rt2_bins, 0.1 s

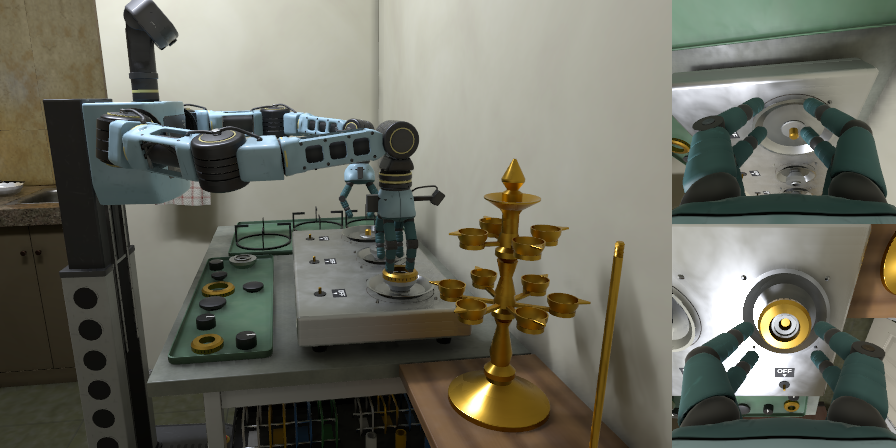R 601 -376 1006, 0 0 -100, 7 -100 0, 62, tips 19 -39 131, 19 39 131, -19 40 131, -19 -38 131. L 578 64 992, -1 -20 -98, 100 -4 0, 40, tips 19 28 131, 19 -28 131, -19 -28 131, -19 28 131. Base. Camera 450 -1253 1302, 5 97 -25, 100 -5 -2

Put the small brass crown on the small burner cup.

0 108 126 126 128 128 128 104 128 128 128 128 128 128 128 128 128 128 128 128 128 128 128 128 128 128 162 128 128 128 128 128 128 128 128 128 128 128 128 128 128 128
